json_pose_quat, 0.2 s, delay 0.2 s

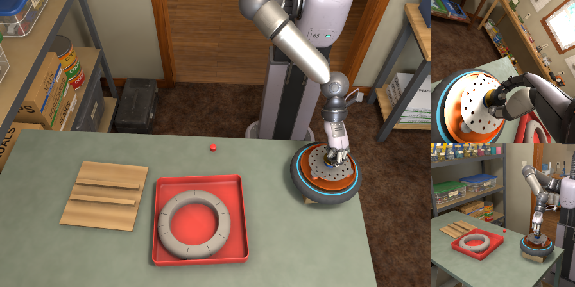R 565 -4 166, -1 -1 -100, 98 21 -2, 36, tips 13 15 104, 20 63 105, 6 63 105, -9 34 55. Base. Camera 1128 -301 984, -58 -3 -81, -5 100 0
{"arm": {"position": [0.565, -0.004, 0.166], "rotation": [0.003, -0.629, -0.778, 0.008], "gripper": 0.036, "thumb": [0.013, 0.015, 0.104], "index": [0.020, 0.063, 0.105], "middle": [0.006, 0.063, 0.105], "ring": [-0.009, 0.034, 0.055]}, "base": [0.000, 0.000, 0.000]}

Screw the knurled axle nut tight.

{"arm": {"position": [0.567, -0.006, 0.166], "rotation": [-0.001, -0.471, -0.882, 0.000], "gripper": 0.028, "thumb": [0.013, 0.020, 0.104], "index": [0.020, 0.060, 0.105], "middle": [0.006, 0.059, 0.105]}}
